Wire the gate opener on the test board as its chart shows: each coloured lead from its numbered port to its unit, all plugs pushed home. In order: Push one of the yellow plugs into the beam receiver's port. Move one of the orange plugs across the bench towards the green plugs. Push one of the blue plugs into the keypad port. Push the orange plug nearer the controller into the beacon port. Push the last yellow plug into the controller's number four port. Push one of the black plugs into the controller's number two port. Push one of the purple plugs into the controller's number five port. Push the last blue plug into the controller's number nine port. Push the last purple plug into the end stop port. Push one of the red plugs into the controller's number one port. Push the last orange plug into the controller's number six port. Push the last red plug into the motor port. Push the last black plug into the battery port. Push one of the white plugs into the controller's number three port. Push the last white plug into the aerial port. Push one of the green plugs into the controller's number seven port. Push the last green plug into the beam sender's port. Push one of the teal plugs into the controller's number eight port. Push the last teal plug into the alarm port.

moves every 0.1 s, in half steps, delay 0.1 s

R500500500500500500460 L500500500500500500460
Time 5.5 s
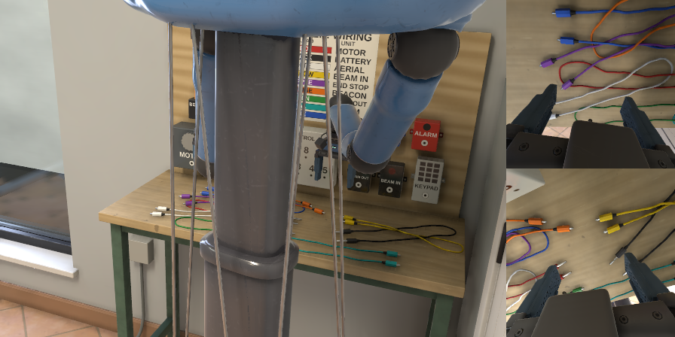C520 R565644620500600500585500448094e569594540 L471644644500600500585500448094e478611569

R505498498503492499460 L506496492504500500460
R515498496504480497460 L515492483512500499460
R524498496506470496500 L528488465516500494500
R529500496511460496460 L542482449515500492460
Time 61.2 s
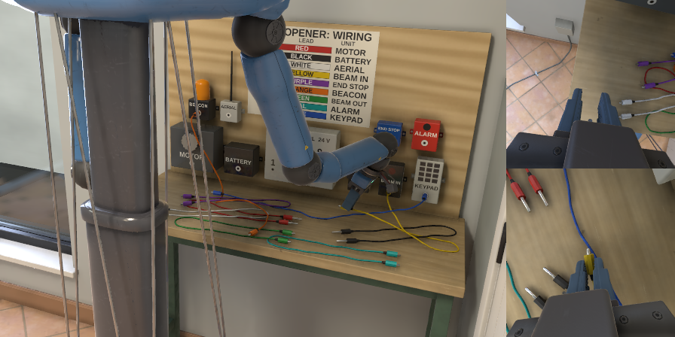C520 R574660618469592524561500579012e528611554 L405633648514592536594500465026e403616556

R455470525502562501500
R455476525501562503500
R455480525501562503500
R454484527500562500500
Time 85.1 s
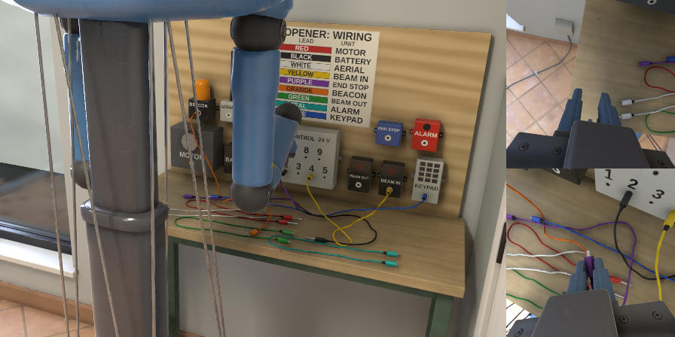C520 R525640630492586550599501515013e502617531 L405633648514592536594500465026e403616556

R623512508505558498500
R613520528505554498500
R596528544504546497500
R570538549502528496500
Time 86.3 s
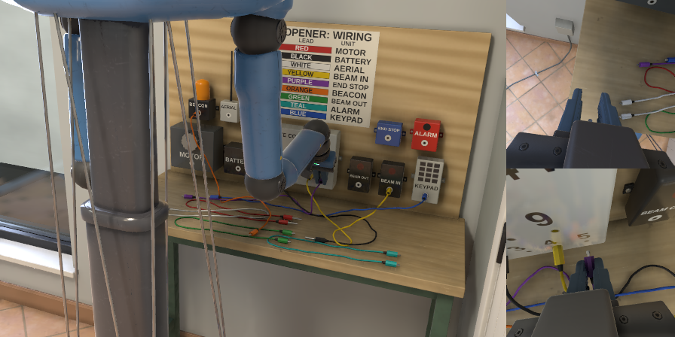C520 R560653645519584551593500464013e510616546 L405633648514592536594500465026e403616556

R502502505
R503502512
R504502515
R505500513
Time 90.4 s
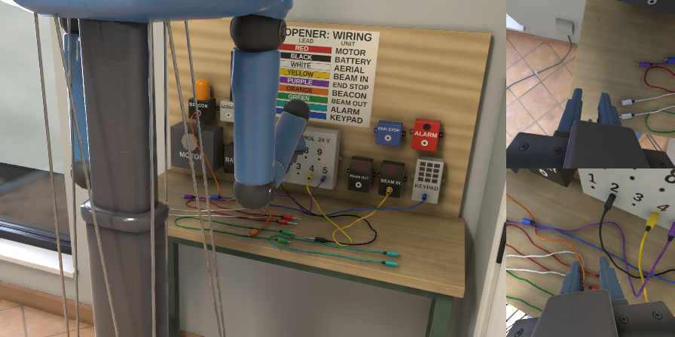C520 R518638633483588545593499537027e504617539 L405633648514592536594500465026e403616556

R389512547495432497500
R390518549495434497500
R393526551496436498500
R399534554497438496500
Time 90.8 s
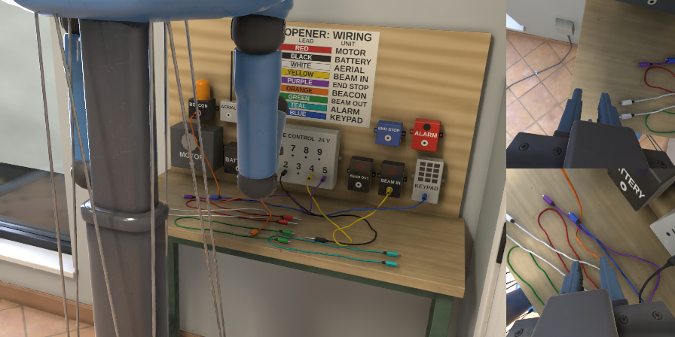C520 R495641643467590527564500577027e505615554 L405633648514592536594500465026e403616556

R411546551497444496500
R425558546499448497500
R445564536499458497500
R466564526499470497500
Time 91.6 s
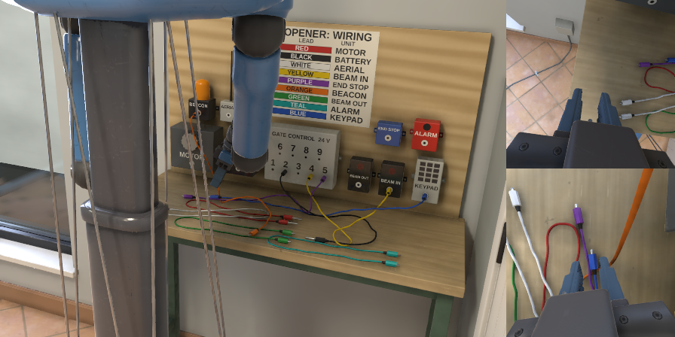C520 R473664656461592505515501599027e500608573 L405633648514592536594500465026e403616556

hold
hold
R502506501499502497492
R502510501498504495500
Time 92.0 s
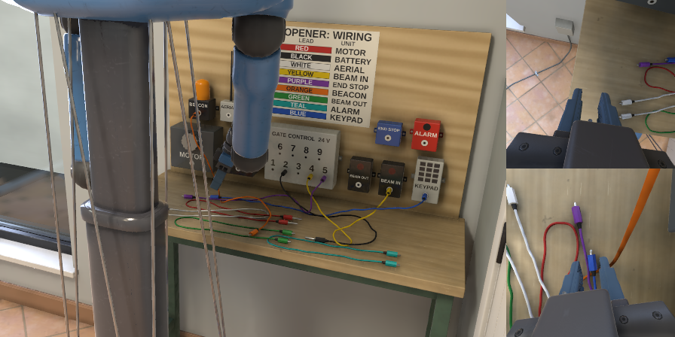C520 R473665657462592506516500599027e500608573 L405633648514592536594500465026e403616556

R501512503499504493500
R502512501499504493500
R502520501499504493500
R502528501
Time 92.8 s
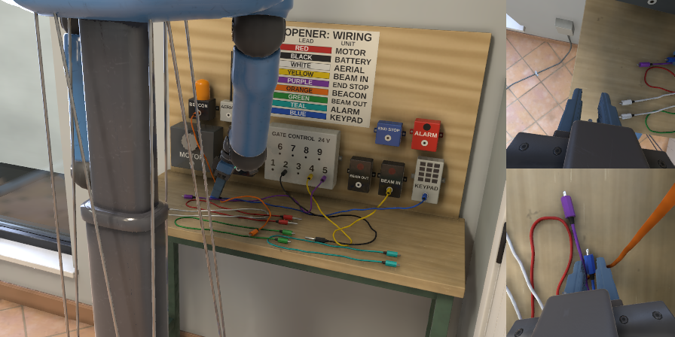C520 R474673657468594506519500598019e499607575 L405633648514592536594500465026e403616556

R501504498
hold
hold
R500502500500500500481
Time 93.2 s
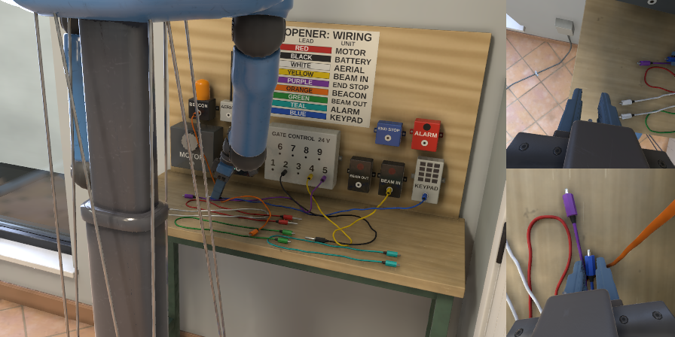C520 R474674657468595506519500598019e499607575 L405633648514592536594500465026e403616556

hold
hold
hold
hold
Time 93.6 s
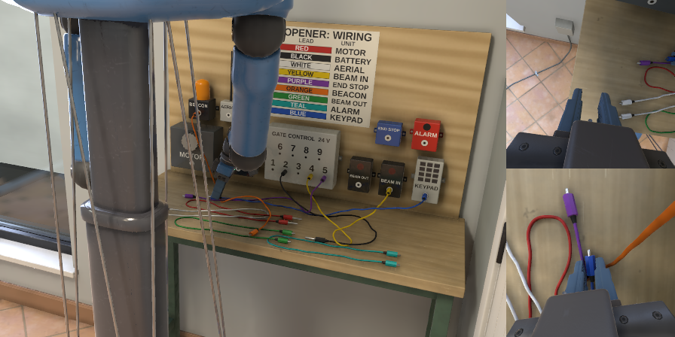C520 R474674657468595506519500598014e499607575 L405633648514592536594500465026e403616556

hold
hold
hold
R498478495500502500500
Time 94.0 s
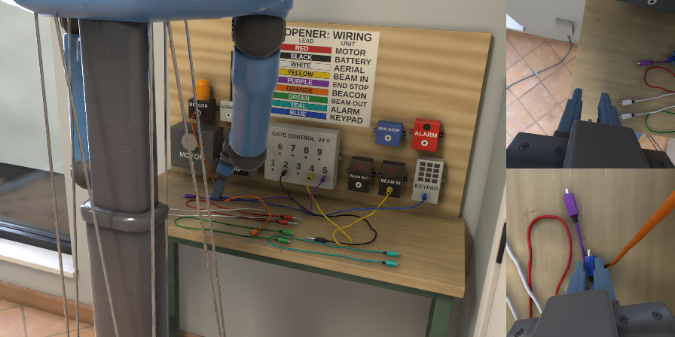C520 R474674657468595506519500598013e499607575 L405633648514592536594500465026e403616556

R497452488500506500500
R499432479499514502500
R501420470499522502500
R509412458501532503500
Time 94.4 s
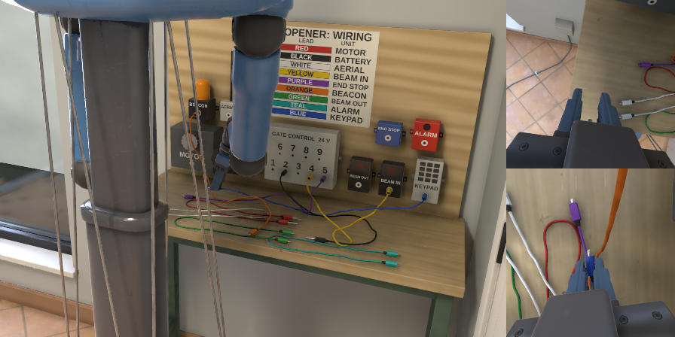C520 R474660653469595510530500596013e499610568 L405633648514592536594500465026e403616556

R520412445501538503500
R534420434499542502500
R545430429499546502500
R556442425501548503500
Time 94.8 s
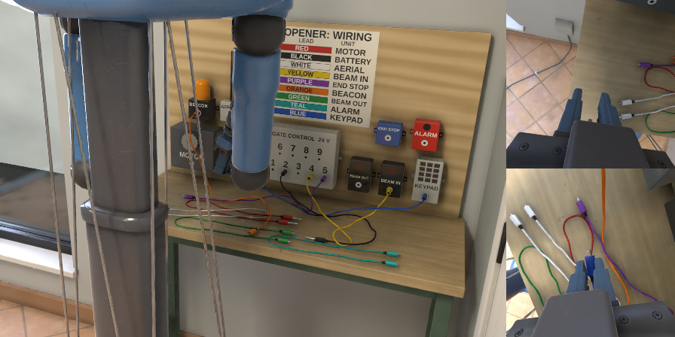C520 R481642639472594520558499581013e501615552 L405633648514592536594500465026e403616556

R565454425501550503500
R575460427501552503500
R583466433501552503500
R592470442501554503500
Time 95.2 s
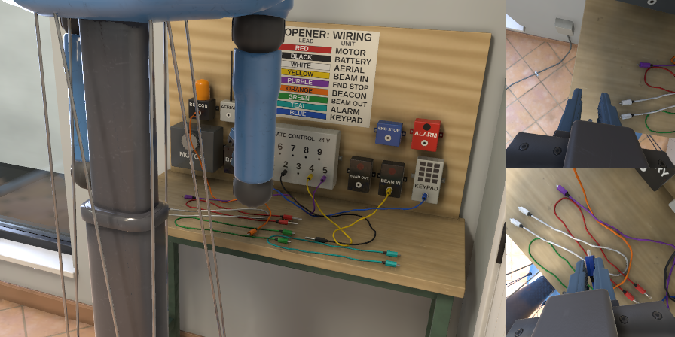C520 R496633623480593531584500554013e503617535 L405633648514592536594500465026e403616556

R600474453500554500500
R609478468501554498500
R613484486503552499500
R616492509503550499500
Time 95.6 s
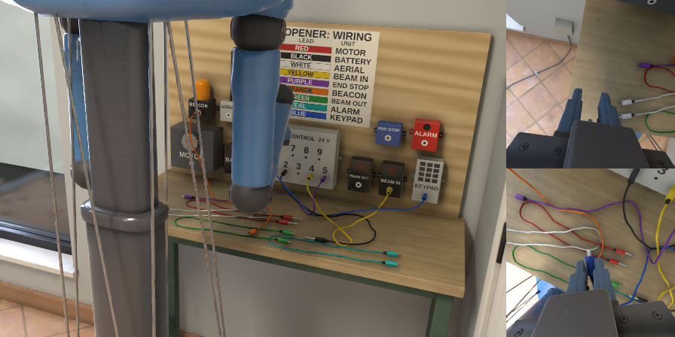C520 R519628616493592538599501517013e501617530 L405633648514592536594500465026e403616556

R613500532503550499500
R603508554501548498500
R591516570501544498500
R576522581503538499500
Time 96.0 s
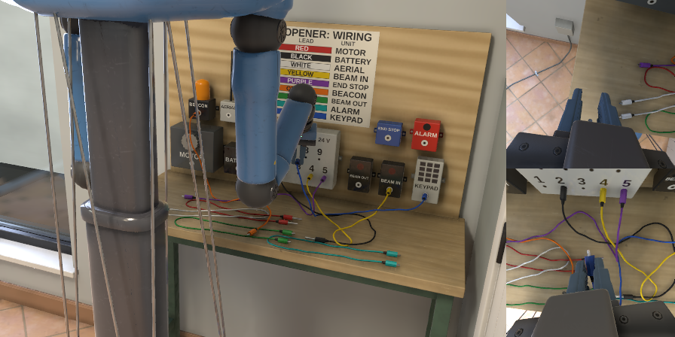C520 R541630626507592539598501482013e507617542 L405633648514592536594500465026e403616556

R562524583503534499500
R546524575503524499500
R535522566501512498500
R526520552501504498500
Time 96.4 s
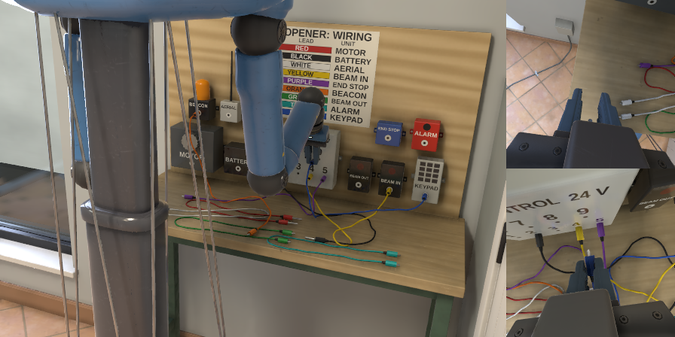C520 R552635642514591538593501465013e513614554 L405633648514592536594500465026e403616556

R519516540
R509510522
R503502508
hold
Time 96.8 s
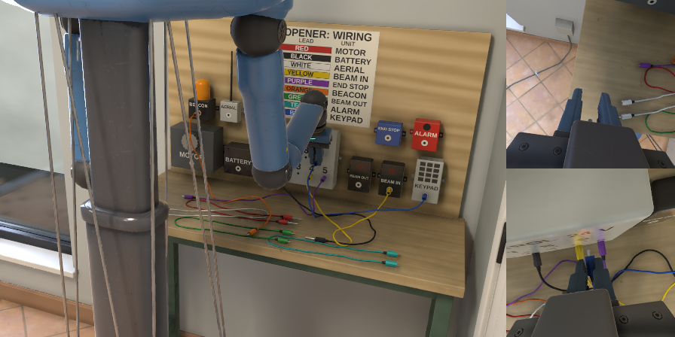C520 R555638648514591538593501464013e514613558 L405633648514592536594500465026e403616556

hold
R502500505501498498500
R503500512
R503500512500498500500
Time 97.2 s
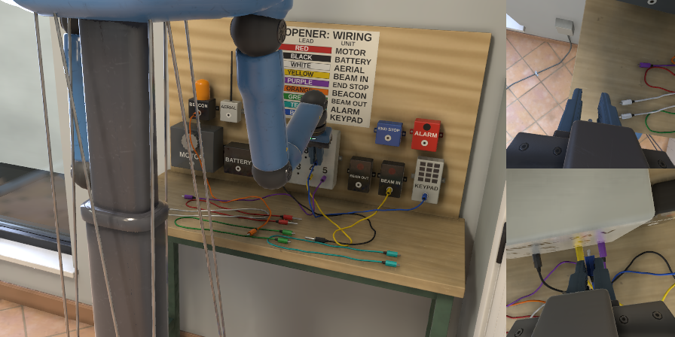C520 R555637649515591539594500465013e515613559 L405633648514592536594500465026e403616556

R504500511
R504500511
R504498511
R505498513
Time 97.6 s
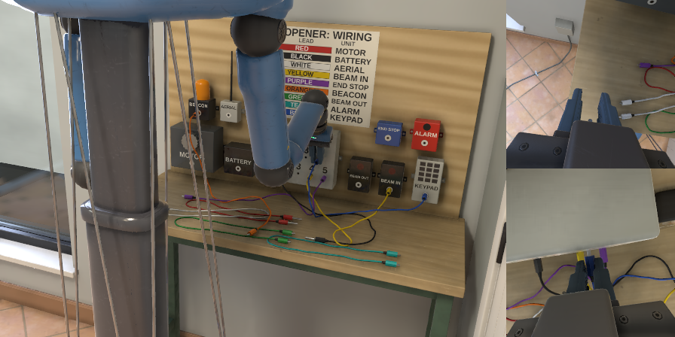C520 R556637651514591538594500465013e516612561 L405633648514592536594500465026e403616556

R506500516
R507500519
R507500519
R508500521
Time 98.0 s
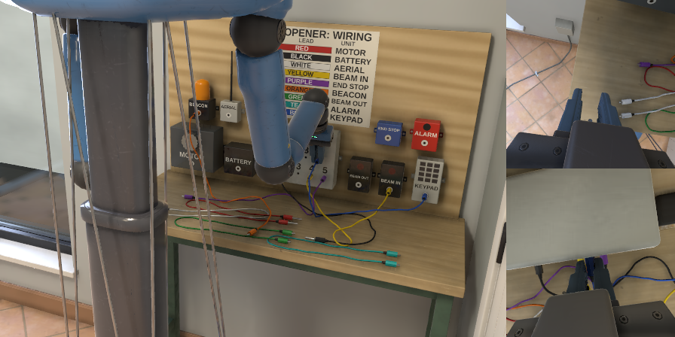C520 R556637652514592537594500465013e517611563 L405633647514592536594500465026e403616556

R508500524
hold
hold
hold
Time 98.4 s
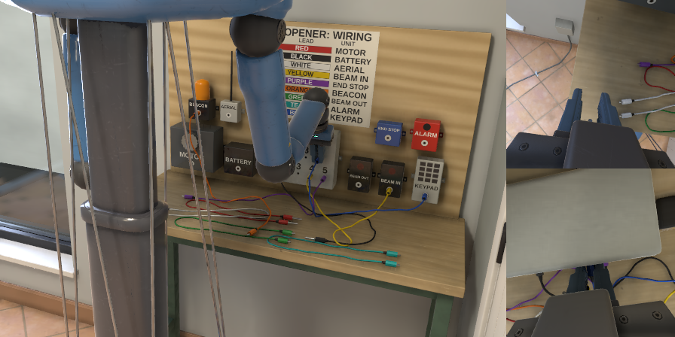C520 R557637653513592537594500465013e517611564 L405633647514592536594500465026e403616556

hold
R504500511
R501500503
R498500499
R497500496
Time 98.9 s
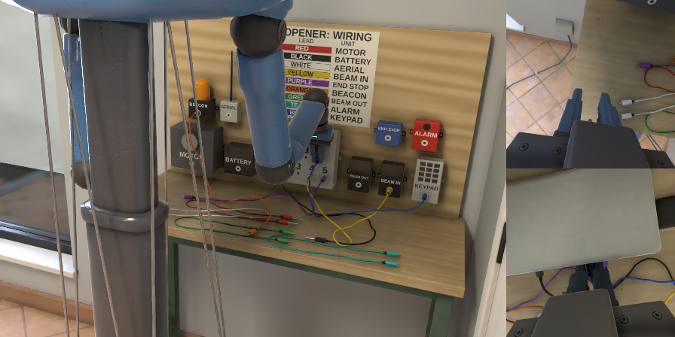C520 R557637653514591538594500465013e516611562 L405633648514592536594500465026e403616556

hold
hold
R498500499
R499500502500500500511
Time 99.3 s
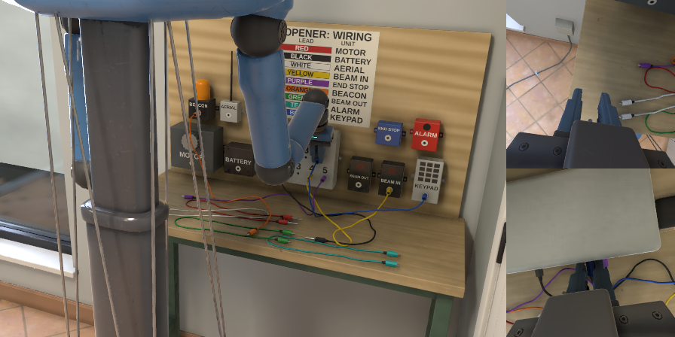C520 R557638653514591539594500465013e516612562 L405633648514592536594500465026e403616556

R499500502
hold
hold
hold
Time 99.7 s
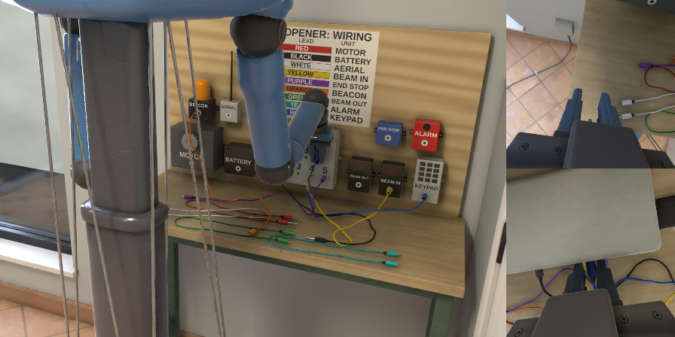C520 R557638653515591539594500465024e516611562 L405633648514592536594500465026e403616556

hold
R499496497
R494482484
R487466467500498500500
R477456451500494500500
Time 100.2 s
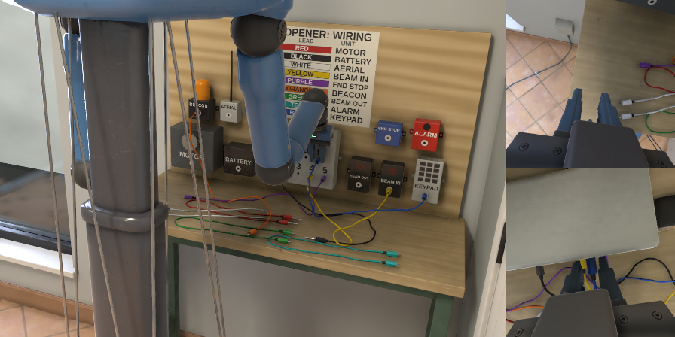C520 R556635650514591539594500465024e515612560 L405633648514592536594500465026e403616556

R467452440500490500500
R448458433500480500500
R427468434500470500500
R406482451500462500500
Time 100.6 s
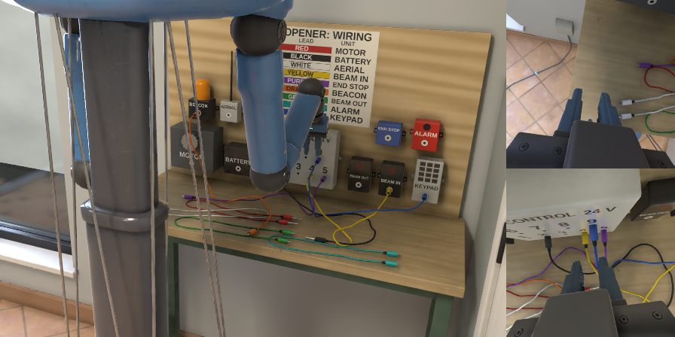C520 R546625637510591541597500477024e511615550 L405633648514592536594500465026e403616556

R392496470500458500500
R387506490500456500500
R386512507501454503500
R385516518501450503500
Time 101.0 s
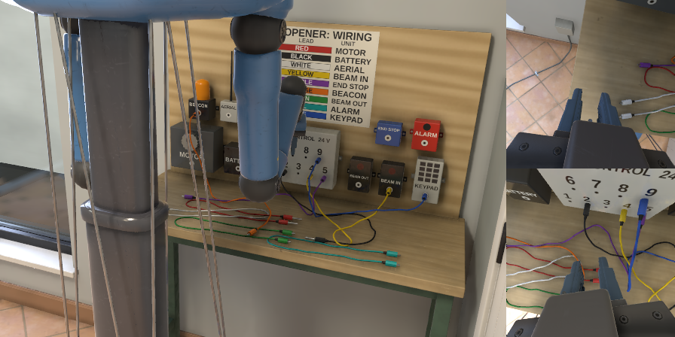C520 R523625632497590543600499508024e505616543 L405633648514592536594500465026e403616556

R388518526502448501500
R390520531502448501500
R389522533501448503500
R391526537501448503500
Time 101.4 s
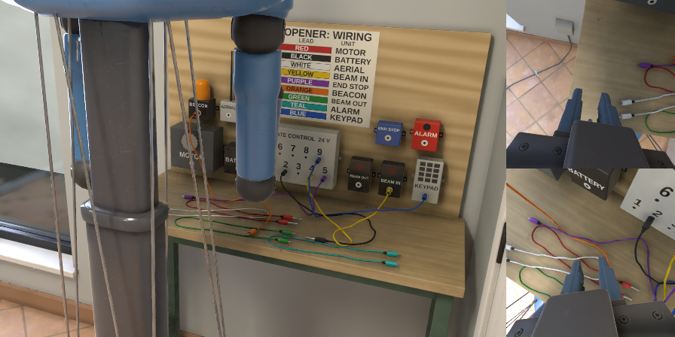C520 R499629638481590539590500544024e504616547 L405633648514592536594500465026e403616556

R393528538502448501500
R397534539502450501500
R400540538501452503500
R404546538501452503500
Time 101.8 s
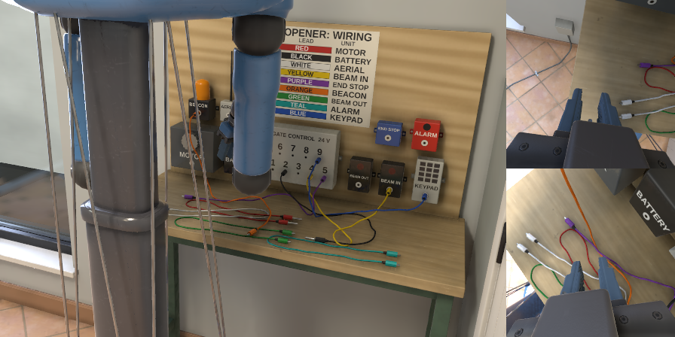C520 R476636646467590529567500575024e500614557 L405633648514592536594500465026e403616556

R409554536501454503500
R420562533501460503500
R433568528502466501500
R451568519502472501500
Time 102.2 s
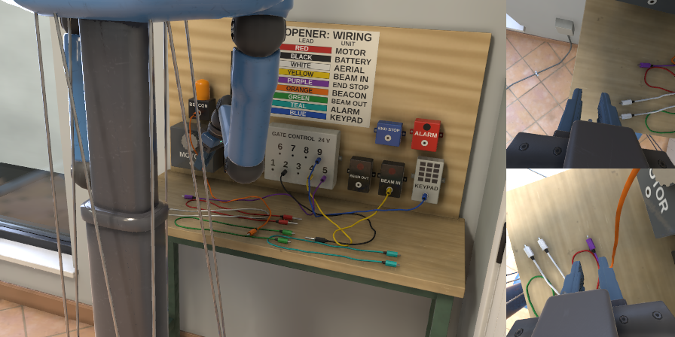C520 R458649654459589517540501592024e496610567 L405633648514592536594500465026e403616556

R470564512502478501500
R483556507502486501500
R492544503
R497524501500498500500
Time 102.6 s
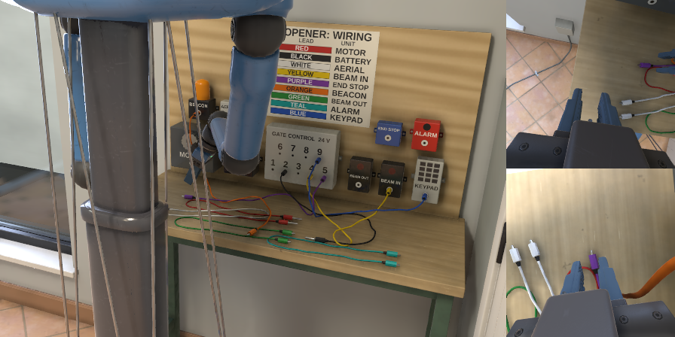C520 R452662656456589512526500596024e494608571 L405633648514592536594500465026e403616556

hold
R500500500
hold
hold
R500506500500498500500
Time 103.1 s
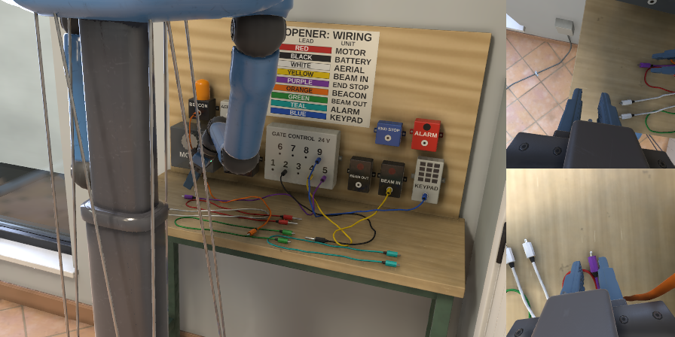C520 R451664656456589512526500597024e494608571 L405633648514592536594500465026e403616556

R502510501
R504512502500496500500
R502514501
R502522501500496500500
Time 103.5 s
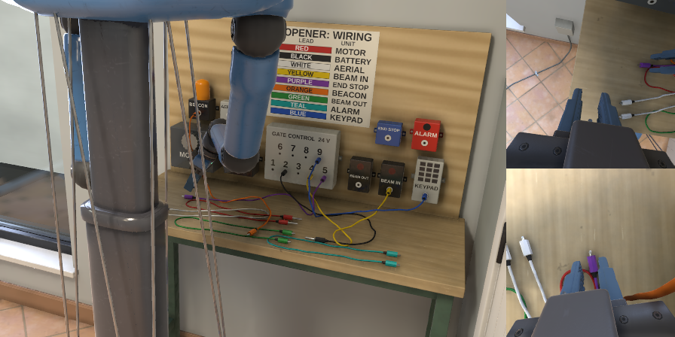C520 R452667656456589510524500597024e494608572 L405633648514592536594500465026e403616556

R500530500
R500530500
R500524500
R500516500
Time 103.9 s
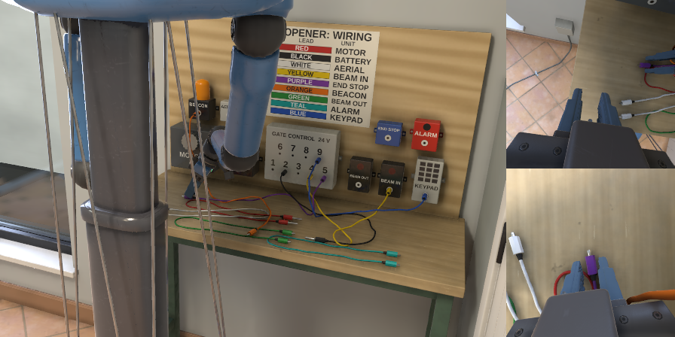C520 R452673657456589510522500598024e494607574 L405633648514592536594500465026e403616556

R500510500
hold
hold
R500504500500500500476
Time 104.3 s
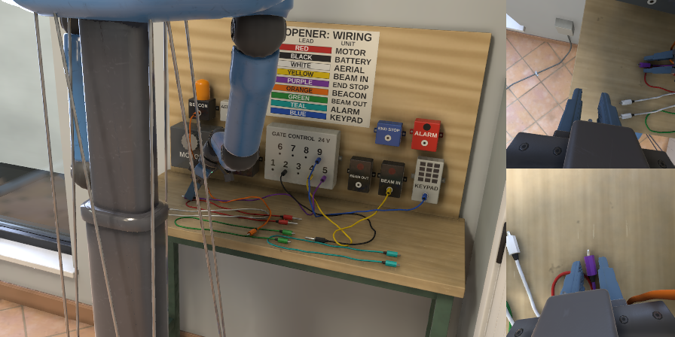C520 R452674657456589510522500598025e494607574 L405633648514592536594500465026e403616556

hold
hold
hold
hold
hold
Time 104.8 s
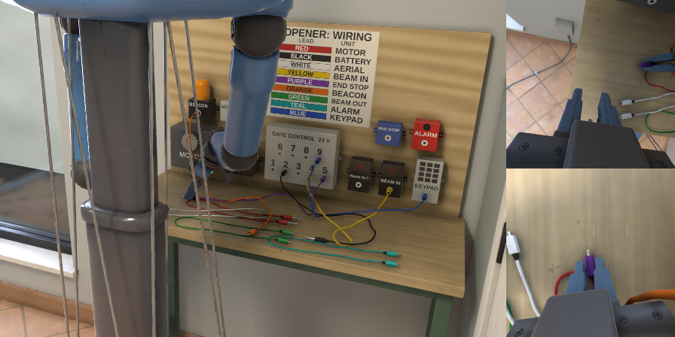C520 R452674656455589510522501598014e494607574 L405633648514592536594500465026e403616556

hold
hold
R503480495
R507454490500502500500
